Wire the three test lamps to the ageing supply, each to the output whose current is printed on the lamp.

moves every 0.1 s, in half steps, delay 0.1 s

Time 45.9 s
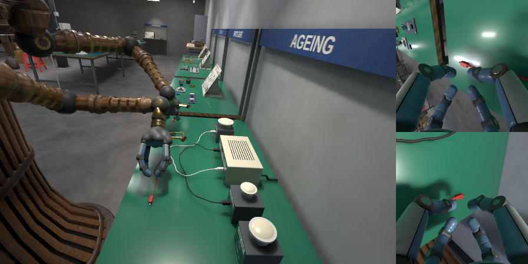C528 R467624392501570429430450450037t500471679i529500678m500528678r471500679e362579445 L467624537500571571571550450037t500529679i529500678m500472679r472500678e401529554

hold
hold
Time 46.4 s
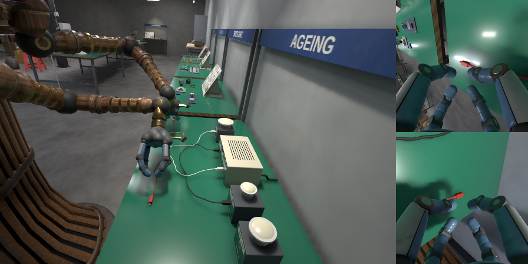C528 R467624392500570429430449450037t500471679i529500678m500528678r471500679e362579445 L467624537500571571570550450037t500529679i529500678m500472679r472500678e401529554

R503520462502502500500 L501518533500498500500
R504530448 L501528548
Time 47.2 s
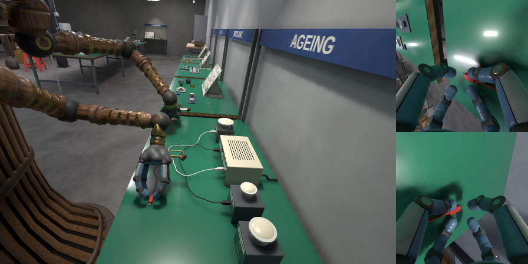C528 R468638376499571430429450451037t500471679i529500678m500528678r471500679e365588440 L468638553499571571571550451037t500529679i529500678m500472679r472500678e397534556

Rt500501501i498500501m500498501r502500501 Lt500498500i498500500m500503500r502500500
R499504498t500506502i493500501m500493501r507499501 L499504498t500493501i493500501m500508500r507500501
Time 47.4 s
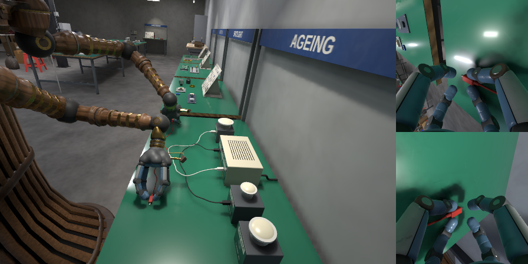C528 R468638376500571430429450450035t500474678i529500678m500528678r473501678e365588440 L468638553500571571571550451036t500527678i529500678m500472679r472500678e397535556

R499506498t500509501i489500500m500489500r511499500 L499504498t500490501i489500501m500512500r510500501
Rt500503499i492500497m500493497r506499497 L499502498t500494501i489500500m500507500r510501501
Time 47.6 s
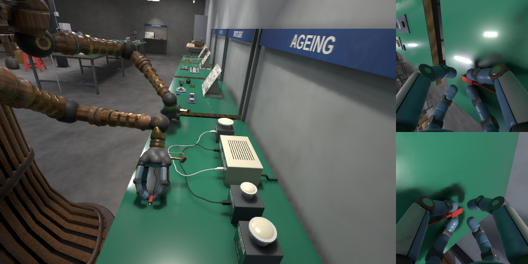C528 R468639376500571430429451450027t500478679i525500680m500525680r477501679e365588440 L468639553500571571571550450026t500522678i526500679m500476679r476499679e397535556

Rt500511493i479500488m500479488r520498488 Lt500493495i487500492m500513492r512501492
Rt500519487i470500479m500470479r532497478 Lt500485489i477500483m500523483r525503482
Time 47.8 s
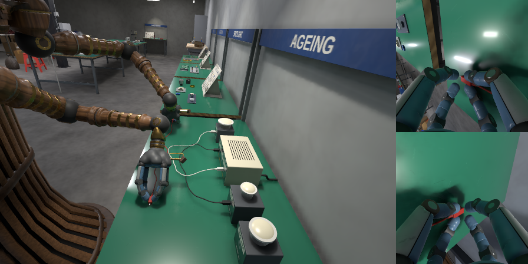C528 R468639376500571430429450450018t500481678i519500677m500519677r479502678e365588440 L468639553500571571571550450018t500519679i519500679m500481679r479497680e397535556

Rt500520487i474500481 Lt500483487i477500482m500525482r527504479
Rt500514492i489502493m501487492r519492489 Lt500491494i492499495m501509495r515508491
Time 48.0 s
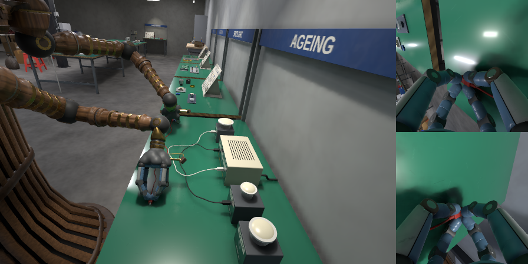C528 R468639376499571430429450450006t500483676i507497670m499509671r485506675e365588440 L468639553500571571571550450006t500517676i509502671m499491672r484494676e397535556

Lt500489493i493498496m501510494r515509491
Rr518490489 Lt500487493i492497495m501511493r517510490
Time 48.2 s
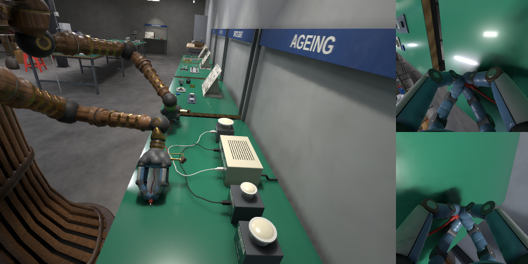C528 R468639376499571430429450450006t500483676i507497670m499509672r485506675e365588440 L468639553500571571571550450006t500517676i508503671m499491672r484494675e397535556

Lt500486492i490497494m501513492r518510489
hold
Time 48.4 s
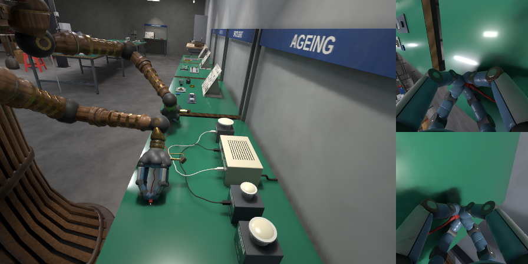C528 R468639376500571430429450450006t500483676i507497670m499509672r484506676e365588440 L468639553500571571571550450006t500517676i508503671m499491672r484494676e397535556

Rr518489489 Lr519511489
L499496496
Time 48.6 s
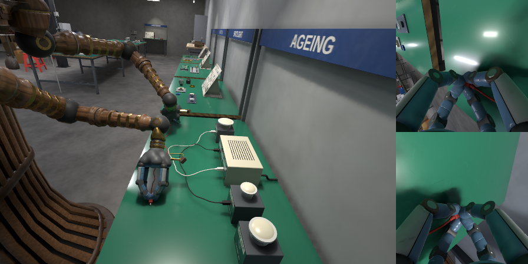C528 R468639376500571430429450450006t500483676i507497670m499509672r484506676e365588440 L468639553500571571571550450006t500517676i507503671m498491672r484495676e397535556

hold
Rr518488489
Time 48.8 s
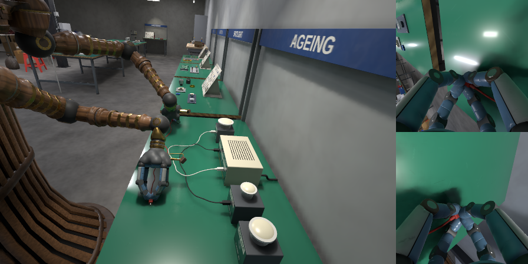C528 R468639376500571430429450450006t500483676i507497670m499509672r484506676e365588440 L468639552500571571571550450006t500517676i507503671m498491672r484495676e397535556

Lt500485491r519512488
R498488500t500515491r518487489 L499482498
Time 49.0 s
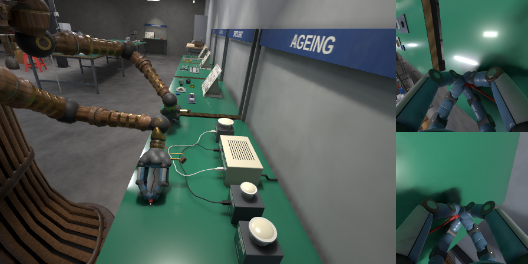C528 R468639376500571430429450450006t500483677i507497670m499509672r484505676e365588440 L468639552500571571571550450006t500517676i507503671m498491672r484495676e397535556

R498468500 L499452494
R505452495500494502500 L507438469500508500500e501470502
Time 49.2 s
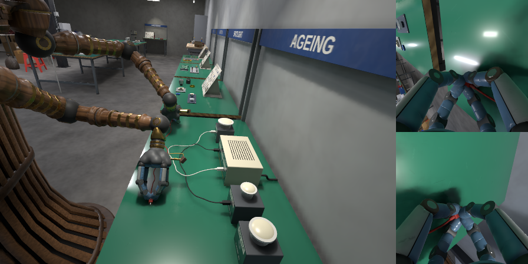C528 R468637376500571430429450450006t500483677i507497670m499509672r484505676e365587441 L468636552500571571571550450006t500517676i507503671m498492672r484495676e397532557

R519442488499486504500t501516490 L524442434502520500500t500483490i489497493m502514491r520512487
R534448475497476505500 L536458408502528500500t500481488i486497490m502517488r524513484
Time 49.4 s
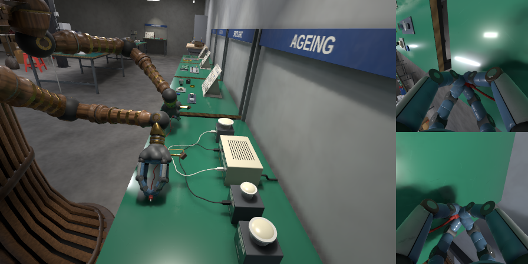C528 R469632375501571430431450448006t500483677i507497670m499509672r484505676e366585442 L469630548503571570569550447006t500517676i507503671m498492672r484495676e398528556

R544466461496466507500e510512490 L545470395502532500500i487497491m502516489r522513485
R550478452494462507500t501519487i487503491m501485489r522486486 L545480393502536500500t500480487i486497490m502517488r523513484
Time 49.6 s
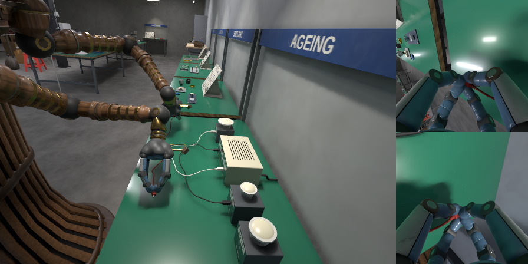C528 R474626373507570429438447442006t500483676i507497670m499509672r484505676e367586441 L474625537511570570562550439005t500517676i507503671m498492672r484495676e404526552

R550484452495460505500t501522486i484503489m501482487r525486484 L545484393502538499500t501484490i491497494m502512492r518513488
R548488452495460505500t501524483i481503486m501479484r528486480 L543488393502536499500t501482489i490496493m502513491r520513487e544500461
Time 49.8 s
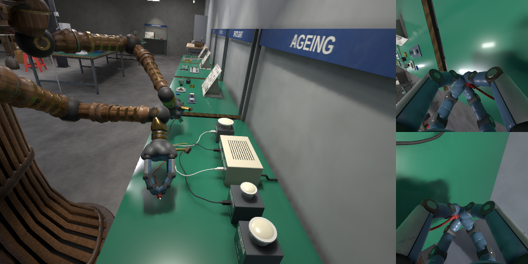C528 R480624367515569430449445434006t500483676i506497670m499509672r484505676e368588440 L480623525521570568552551432005t500517676i507504671m498492672r484495676e409524547

R548488452493460504500t501524483 L543488393502536499500t501483489i491496494m502512492r518514488
R549492450493460504500t501523484 L543490393500536498500t501482488i490496492m502513491r520514487
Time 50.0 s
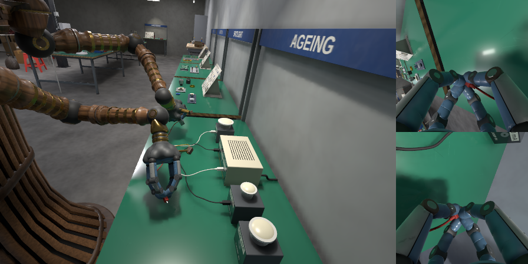C528 R486623362524568431461442429005t500483676i506496670m499508671r484505676e370591438 L486622513531569565543551426006t500517677i507504671m498492672r484495676e415525542

R547496447493460504500t501521485e513536468 L542494391500536498500t501481488
R545498449493458504500 L540496390502536499500t501481488
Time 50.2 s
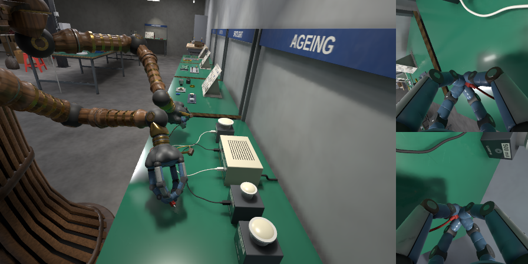C528 R492622357533567434473439425005t500483676i506496670m498508671r484505676e372594435 L491622501540569561532551421005t500517676i507503670m498492672r484495676e420524537

R545500449491458502500 L538498390500536498500t501479486i486497490m502517488r523514484
R543504446491460502500t501522485r527485480 L535500391500534500500t501476484i483497488m502520486r526514482
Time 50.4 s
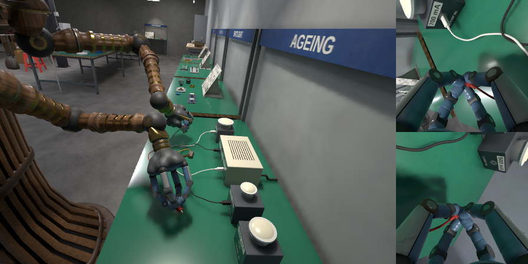C528 R497622352542566437487436424005t500483676i506496670m498508671r484505676e373598431 L496621489548568555521552417005t500517676i507503670m498492672r484495676e424523531

R543508446493460503500 L535502391500534498500t501476483i482497486m502521484r528514480
R543510446494460501500 L536506389500534498500t501478485
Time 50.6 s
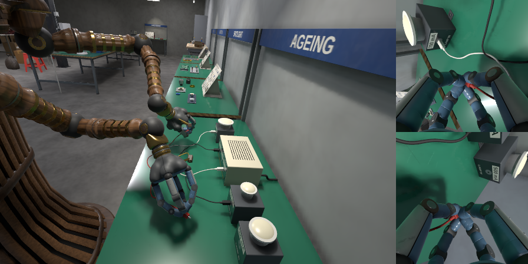C528 R503622346549565442499434425005t500483676i506496670m498508671r484505676e376604426 L501622477555568549511553416005t500517676i506504670m498492672r484495676e429523525

R541512446492458500500 L534508389500534498500t501478486e531516448
R541514448492458500500 L533510391499534498500
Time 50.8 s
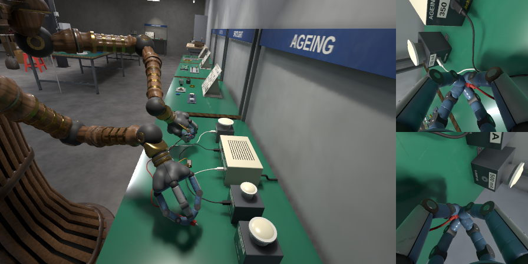C528 R508623341557563448510432428005t500483676i506496670m498508671r484505676e377611417 L505623464561567542500553415005t500517676i506504670m498492672r484495676e433525518

R544516453492460498500t501522486r527484481 L537510394499534498500
R546516461494462499500e515568382 L543510401499536498500
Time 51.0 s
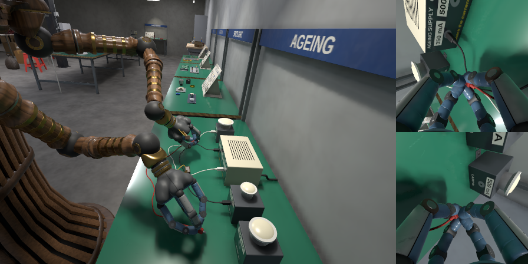C528 R513625336565562455521429433005t500483676i506496670m498508671r484505676e379619406 L509624452566567534490553416005t500517676i506504670m498492671r484496676e436526513

R544514471494466499500e512564369 L545512410499536498500t501478485r527515480
R535510481496472499500e506552378 L544512432499532498500
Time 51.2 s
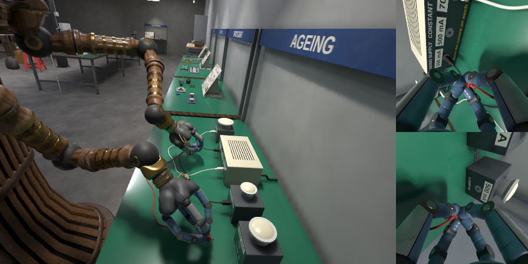C528 R519627332570560462530427438005t500482676i506496670m498508671r484504676e381625393 L515626441571566525479553418005t500517677i506504670m498493671r484496676e438527508

R527508490498480500500e504534404 L540510462499526498500
R515508497498488500500e504520439 L527506488498518500500
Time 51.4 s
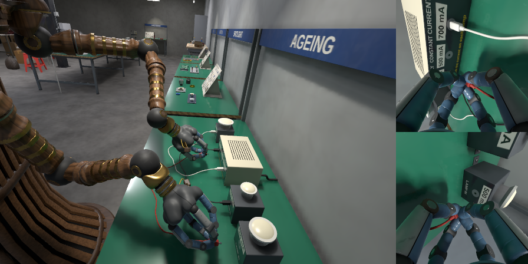C528 R523628331573560468535426443005t500482676i506496670m498507671r484504676e381629382 L520627433573566517470554421005t500517676i506504670m498493671r484496676e439527506

Rt501522485r526483482 L510500500498508500500
R498498501500498498500t501520487i485504489m502483487r523483484 Lt501478485i483496487r527516481
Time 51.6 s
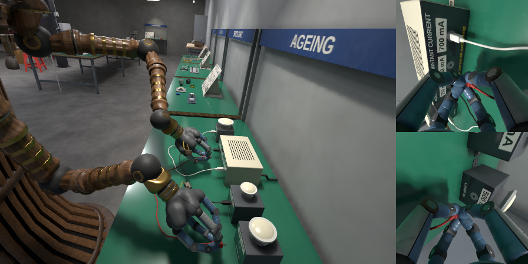C528 R524629330574560470537426444005t500482676i506496670m498507671r484504676e381630379 L522628432574566513466554423005t500517676i506504670m498493671r484496676e438527506

R498498500t501515491i492504495m502489493r516485490 Lt501482489i489496492m502514490r520516487
Rt501516490 Lt501485491i492496495m502511493r517515490
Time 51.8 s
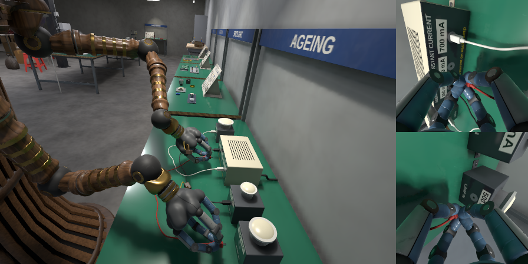C528 R524628331575559470537425444005t500482676i506496670m498507671r484504676e381630379 L522628432574566513466553423005t500517676i506504670m498493671r484496676e438527507

Rt501519488 Lt501485491
R498498501t501520487i491504494r517485489 Lt501481488r517515489
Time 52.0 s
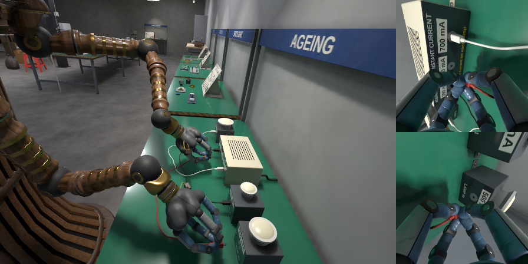C528 R525629330575559470537425444006t500482676i506496670m498508671r483504676e381630379 L522628432574566513466553422005t500517677i507504670m498493671r483496677e438527507

R495498503t501519487 L499500504
R495498503t501519488
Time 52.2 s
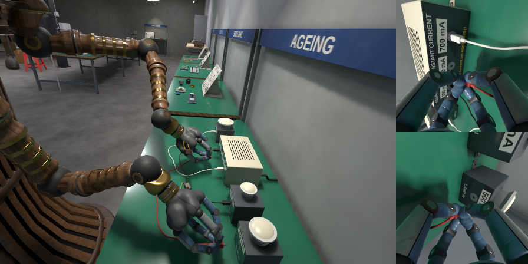C528 R524629331575559470537425444006t500483676i506496670m498508672r483504677e381630379 L522628432574566513466553422005t500517677i507504670m498493672r483496677e438527507

Rt501519488
hold
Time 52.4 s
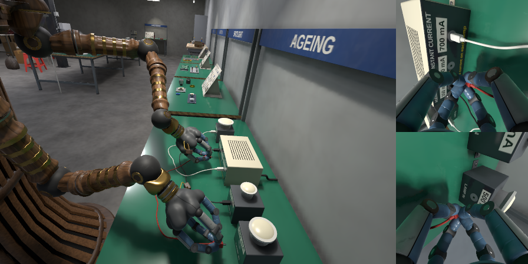C528 R524628331575559470537425444005t500483676i506496670m498508672r483504677e381630379 L523628433574566513466553422005t500517676i507504670m498492672r482496677e438527507

Rt501519488
Rt501519488
R506500501t501519488e509502486 L506500501
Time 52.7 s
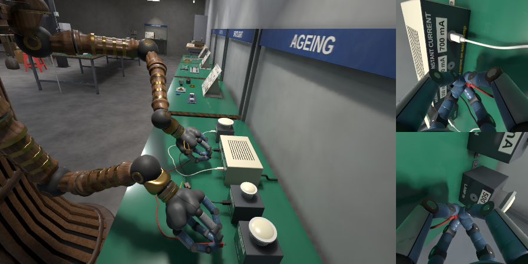C528 R524629331575559470537425444005t500483676i506496670m498508672r483504677e381630379 L523628433574566513466553422005t500517676i507504670m497492672r482496677e438527507

R516500502500498500500t501519488e515506471 L516502500500502500500
R520502501t501519488e519504472 L523504499
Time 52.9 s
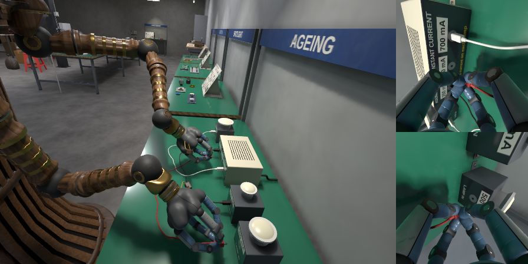C528 R526629331575559470537425445005t500483676i506496670m498508672r483504677e382631376 L524628433574566512466553423005t500517676i507504670m497492672r482496677e438527506

R522502501t501519488e521502482 L525502500500502502500
R520502503500498500500t501519488e521498497 L523502499
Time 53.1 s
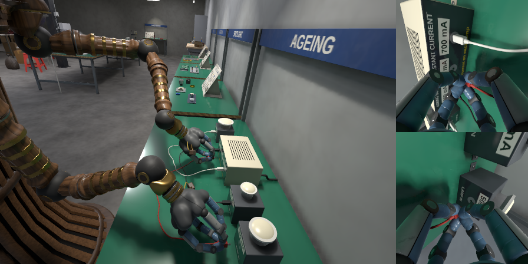C528 R529629331575559471537426445005t500483676i506496670m498508672r483504677e384631374 L528629433574566512465553423005t500517676i507504670m497492672r482496677e439528505

R516500502t501520487i490504493m502487491r519485488e520494511 L520500501
R514498501t501520487m502488491e520492519 L516498500
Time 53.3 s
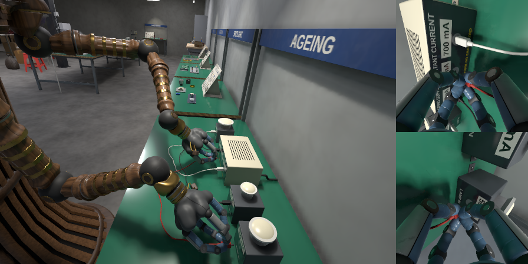C528 R531630331575560471538426445005t500483676i506496670m498508672r483504677e386631375 L530629433574567511464553423005t500517676i507504670m497492672r482496677e439528504

R514498501t501519488i491504494m502489492r518485489 L514498501
R514496501500500498500t501519488 L512498501
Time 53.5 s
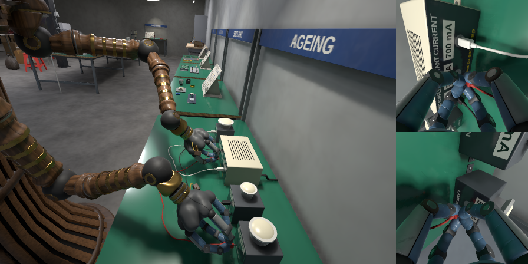C528 R533630331575560471538426445005t500483676i506496670m498508671r483504677e388630377 L532629433574567511464553423005t500517676i507504670m497492672r482496677e439528504

R512496501t501519488 L512498501
R510498500t501519488 L510498502
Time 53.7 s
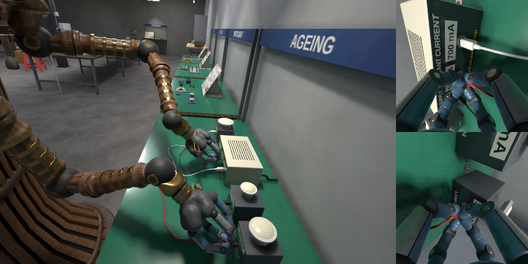C528 R535629331575560471538426445005t500483676i506496670m498508671r483504677e390629378 L533629432574567511464553423005t500517676i507504670m497492672r482496677e439528503

R510500500t502521486i488504491m502486490r521485486 L512498503t501479486i488496491m503515489r522514485
R512502501t502523484i485504488m502483487r525486483 L516500504t501477485i485496489m503518487r525514483
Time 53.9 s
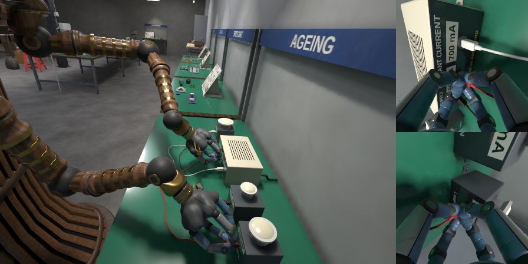C528 R535629331575560471538426445005t500483676i506496670m498508671r483504677e391629379 L534629432574567511464552423005t500517676i506504670m497493672r482496677e439528503

R515504499t502524483i482504486m502480484r528486480 L518502504t501476484i482496486m503521484r529514480
R516504500t502522486m502480485r528486481 L518502502t501478485
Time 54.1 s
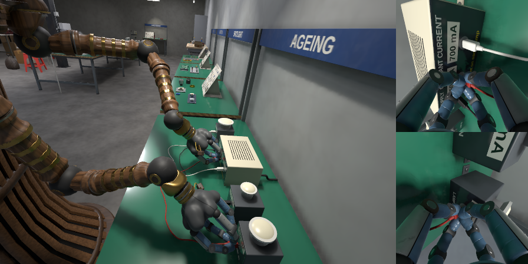C528 R536629332575560471538426444005t500483676i506496670m498507671r483504676e392628380 L534629432573567511464552423004t500517676i506504670m497493671r482496677e440528503

R516504500t502521486 L520504503t501478486r528514480
R513504499t502522486 Lt501478485
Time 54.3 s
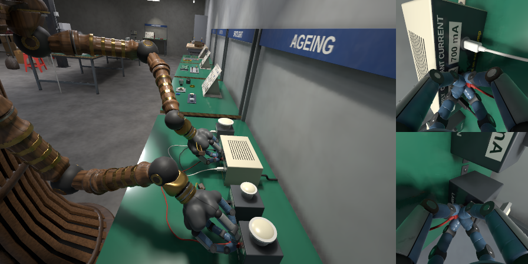C528 R537629332575560471538426444005t500483676i505496670m497507671r483504676e393628380 L536629433573567511464552423004t500517676i506504670m497493671r482497676e440528502

Rt500521487r532496477 Lt500479486i483496487m503520485r531503477
hold
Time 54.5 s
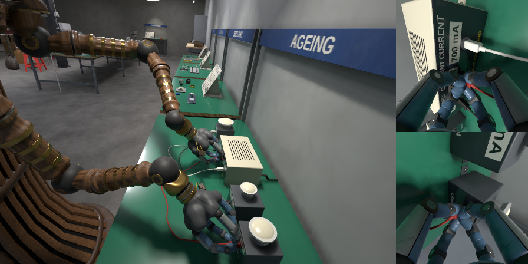C528 R537629332575560471538426444005t500483676i505496670m497507671r483504676e393628381 L535629433574567511464552423004t500517676i506504670m497493671r483496676e440529502

hold
R504504499 L505504503
R498504500 L497504503
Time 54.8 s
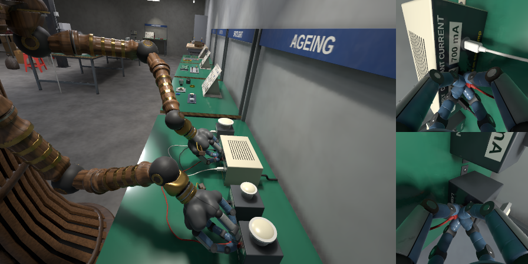C528 R537629332575560471538426444005t500483676i505496670m498507671r484505676e393628380 L535629432574567511464552423004t500517676i506503670m497493671r483495676e440529502

R494504499 L493504503
R494502499e496500499 L491502502
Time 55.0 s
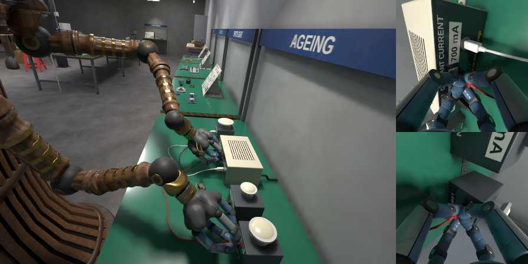C528 R537630332575559471537426445005t500483676i506496670m498508671r484505676e392629379 L535629432574567511464552423005t500516676i506503670m497492671r483495676e440529503

R494502499e499498504
hold
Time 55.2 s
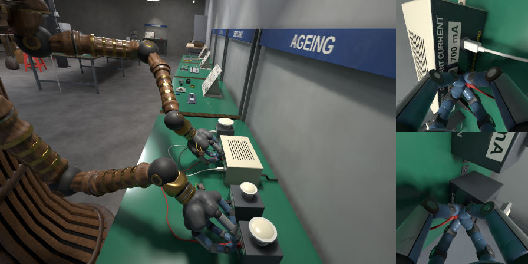C528 R537630332575559471537426445005t500483676i506497670m498508671r484506676e391629379 L535629433574566511464553423005t500516676i506503670m498492671r484494676e440529503

hold
R499502498t500516490i487503490m501484489r524496484 L495502503t500484490i487498490m502516488r523504484
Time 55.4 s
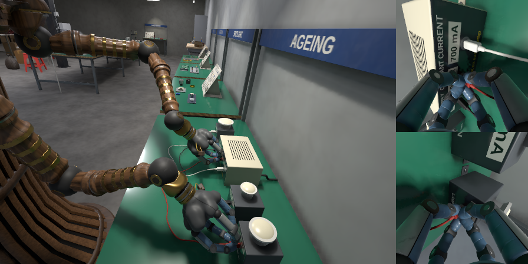C528 R537630332576559471537425445005t500483676i506497670m498508671r484506676e391629379 L535629433574566511465553423005t500516676i506503670m498492672r484494676e440529503

Rt500505497i495501497m500494497r509498496 L497502503t500495497i495499497m501506496r508502495
Rt500499500i501500500m500501500r499500500 Lt500501500i501500500m500499500r499500500
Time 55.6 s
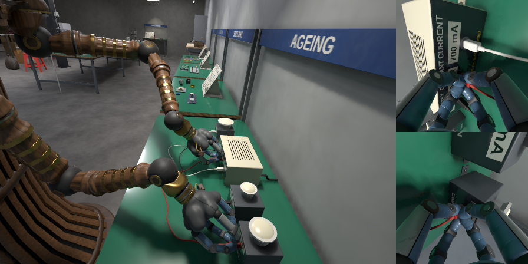C528 R537630332576559472537426445006t500483676i506497670m498509671r484506676e391629379 L535629433574566511464553423005t500517676i506503670m498492671r483494676e440529503

Rt500499500i501500500m500501500 Lt500501500i501500500m500499500r499500500
R498500500t500498500i502500500m500502500r499499499 Lt500502500i502500500m500498500r499501500
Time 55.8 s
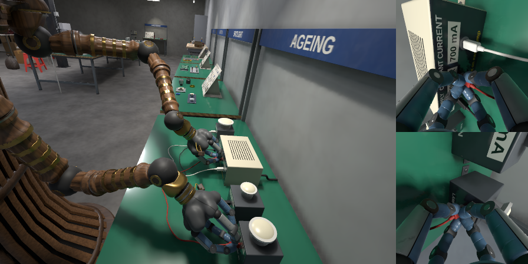C528 R536630332575559471537426445009t500481677i507496670m498510672r482507677e391629379 L535630433574566511464553423009t500519677i508504671m498490672r481494677e440529503

Rt500498500i502501500m500502500r498499500 Lt500502500i502499500m500498500r498501500
Rt500494500i508501502m500507501r494498500 Lt500506500i508499502m500492502r495502500
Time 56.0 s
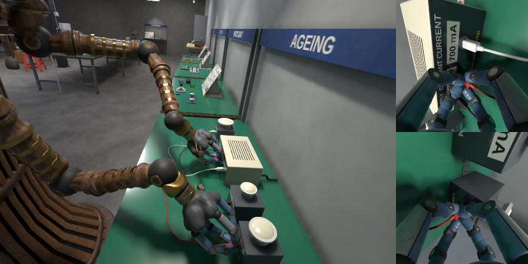C528 R537630331575559471538426445012t500480677i508496670m498511672r481506677e391629379 L535630433574566511464553423011t500520677i509504671m498489672r480494677e439529503

R494496501t500492501i513502505m501512504r492496501 L494494501t500508501i513498505m501488504r493503501
R474480506i515503506m501513505r492495501 L476478499t500509502i515498506m502487505r493504502
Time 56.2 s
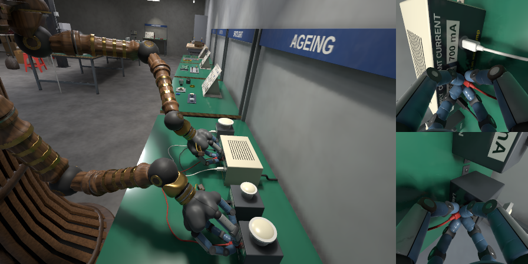C528 R536630331575559471538426445021t500475677i514497672m498516673r477504677e391629379 L534630433574567511464553423021t500525677i514503672m498483674r477496677e439528503

R453462510t500496502i512502506m501511505r495496502 L453458499t500504502i515497507m502490505
R431444507i509502504m501507503e465514473 L430440502m501493503r497503501
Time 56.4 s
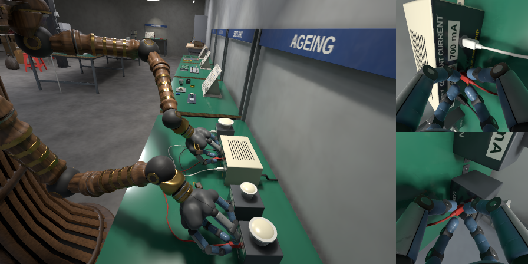C528 R532626332575559471537426445032t500472678i523499676m499524677r473501678e387630376 L530625433574566511464553423033t500529678i524501677m499476677r473498678e439525506

R416432499m501504502r499499501e464514467 L418430508i505499502
R415432495e471510467 L417430514m500497501
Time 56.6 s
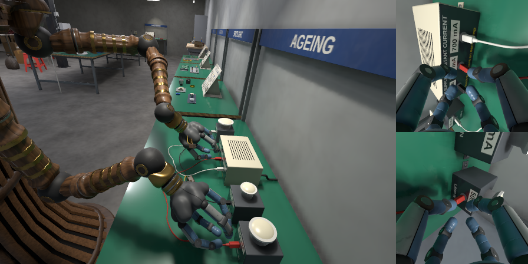C528 R523618332576559471537425445036t500471679i527500678m500527678r472500679e382632371 L521618433574566511464553423036t500529679i528500679m500473678r472500678e437519510

R423440488r499500500e480506481 L427438514
R441456488e490502498 L446454512
